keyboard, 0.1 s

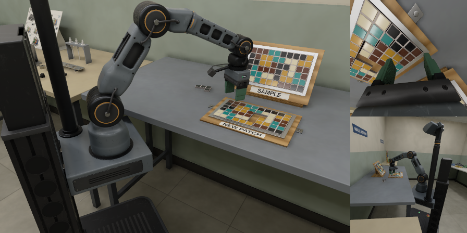R 229 440 952, 0 100 0, -35 0 94, 66. Base. Camera 500, 0 50 87, 100 1 0

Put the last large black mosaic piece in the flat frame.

> a13 w25 e6
